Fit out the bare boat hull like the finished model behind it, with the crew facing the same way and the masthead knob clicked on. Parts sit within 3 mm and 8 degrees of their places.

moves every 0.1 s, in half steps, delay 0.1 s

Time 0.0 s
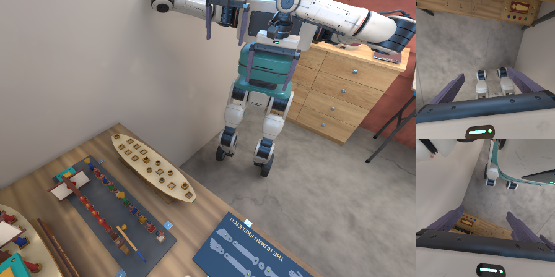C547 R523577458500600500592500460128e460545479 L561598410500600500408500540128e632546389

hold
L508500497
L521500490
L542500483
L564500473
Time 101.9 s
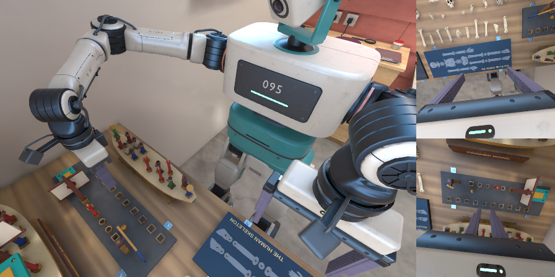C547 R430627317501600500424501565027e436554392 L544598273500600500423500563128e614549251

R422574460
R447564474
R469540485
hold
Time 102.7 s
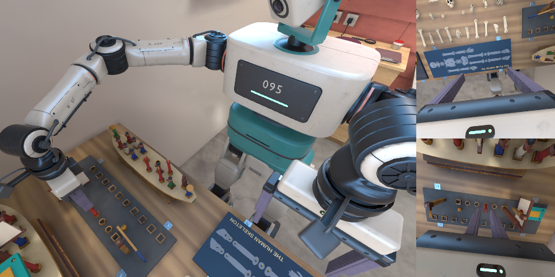C547 R417640311500600500424500565027e437561382 L544598273500600500423500564128e614549251

R500528500
R500540500
R500542500
R500532500
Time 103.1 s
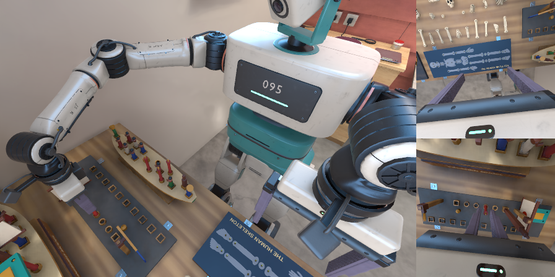C547 R417648311500600500424500565027e438564381 L544598273500600500423500564128e614549251

R500516500
R500504500500500502473
hold
hold
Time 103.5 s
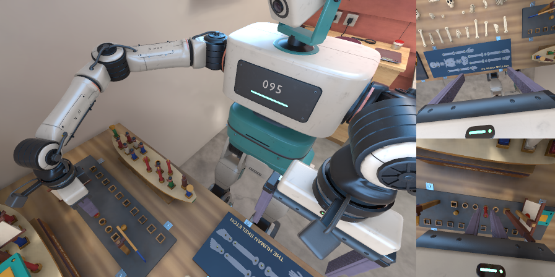C547 R417650311499600500424499564025e438565381 L544598273500600500423500563128e614549251

hold
hold
hold
R500496500
R500486500
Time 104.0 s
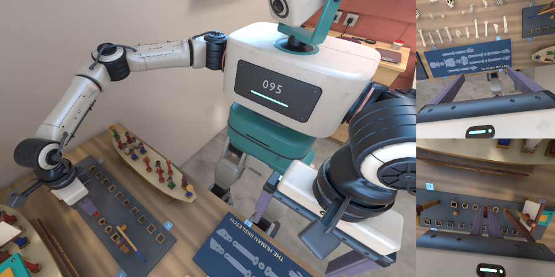C547 R417650311499600500424499564013e438565381 L544598273500600500423500563128e614549251

R503468504
R510446511
R526424524e492458540
R546408545500500498500e491446556
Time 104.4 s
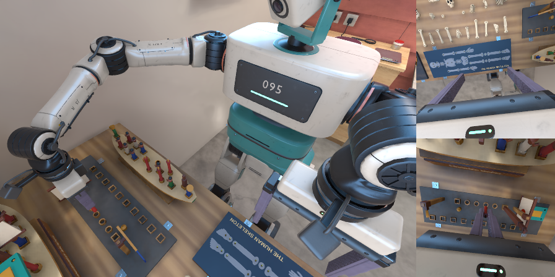C547 R420638314499600500424499564013e437559386 L544598273500600500423500564128e614549251

R561402563e493452576
R573402575e497458580
R578410578e501466579
R581428582
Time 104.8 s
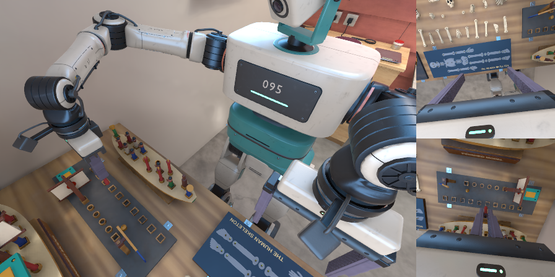C547 R435617328499600499424500564013e436550404 L544598273500600500423500564128e614549251

R581454582
R580480580
R578510576
R571538571
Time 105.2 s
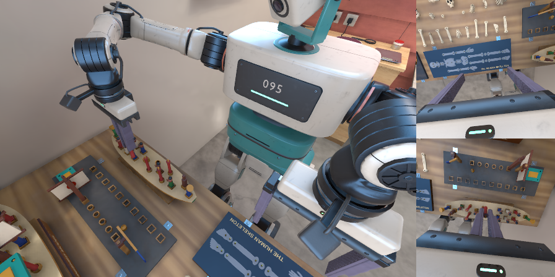C547 R453612345499600499424500564013e437550419 L544598273500600500423500564128e614549251

R554564556
R534582535e503524520
R519578517
R507560505
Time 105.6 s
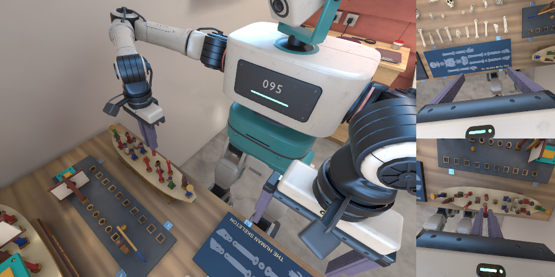C547 R461628354500600500424500564013e438556425 L544598273500600500423500563128e614549251

R502538502
R500516500
hold
hold
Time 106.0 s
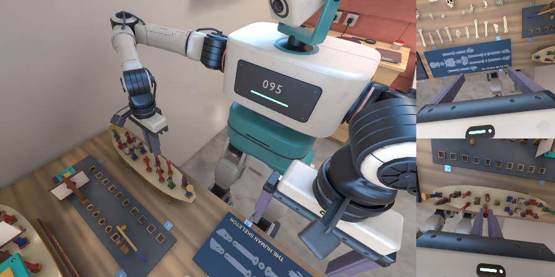C547 R462633354500600500424500564013e438557425 L544598273500600500423500563128e614549251

R498504500
R500508498
R500516498500500498500
R500520500
R500516500
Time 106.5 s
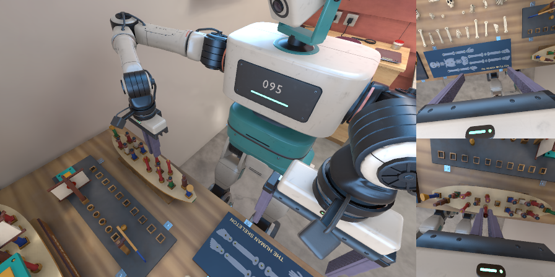C547 R461635354501600500424501564013e438558425 L544598273500600500423500564128e614549251

R500510500
hold
hold
hold
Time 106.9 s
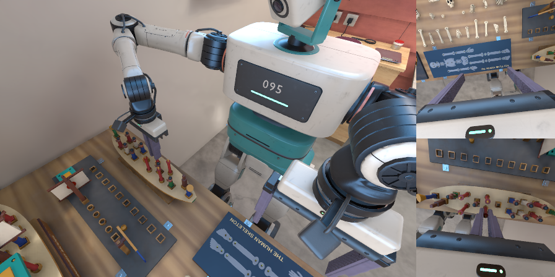C547 R461637354501600500424501564013e438559425 L544598273500600500423500564128e614549251

R500500500500500500510
hold
hold
hold
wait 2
